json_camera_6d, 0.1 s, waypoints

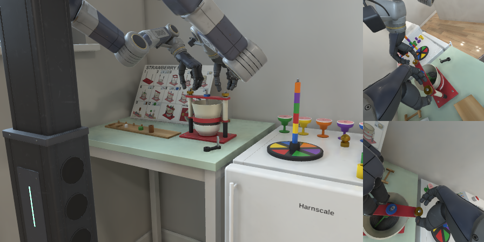R 164 -128 1246, 3 97 23, 82 -15 55, 37, tips 15 21 124, 24 73 125, 7 73 125, -10 40 66, -21 39 59. L 33 -139 1327, 3 97 23, -78 -12 62, 37, tips 15 -21 124, 24 -73 125, 6 -73 125, -10 -41 66, -21 -39 60. Base. Camera 1218, -3 -97 -23
{"right": {"position": [0.164, -0.128, 1.246], "rotation": [-0.571, -0.173, 0.802, 0.820, -0.154, 0.551], "gripper": 0.037, "thumb": [0.015, 0.021, 0.124], "index": [0.024, 0.073, 0.125], "middle": [0.007, 0.073, 0.125], "ring": [-0.010, 0.040, 0.066], "little": [-0.021, 0.039, 0.059]}, "left": {"position": [0.033, -0.139, 1.327], "rotation": [-0.626, 0.195, -0.755, -0.779, -0.117, 0.616], "gripper": 0.037, "thumb": [0.015, -0.021, 0.124], "index": [0.024, -0.073, 0.125], "middle": [0.006, -0.073, 0.125], "ring": [-0.010, -0.041, 0.066], "little": [-0.021, -0.039, 0.060]}, "base": [0.000, 0.000, 0.000]}

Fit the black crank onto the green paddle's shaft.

{"right": {"position": [0.202, -0.191, 1.196], "rotation": [-0.737, -0.135, 0.662, 0.675, -0.187, 0.713], "gripper": 0.040, "thumb": [0.015, 0.019, 0.124], "index": [0.024, 0.074, 0.125], "middle": [0.006, 0.075, 0.125], "ring": [-0.010, 0.041, 0.066], "little": [-0.021, 0.039, 0.059]}, "left": {"position": [0.030, -0.157, 1.303], "rotation": [-0.406, 0.219, -0.887, -0.913, -0.063, 0.403], "gripper": 0.041, "thumb": [0.015, -0.018, 0.124], "index": [0.024, -0.074, 0.125], "middle": [0.006, -0.075, 0.125], "ring": [-0.010, -0.041, 0.066], "little": [-0.021, -0.039, 0.060]}, "base": [0.000, 0.000, -0.001]}
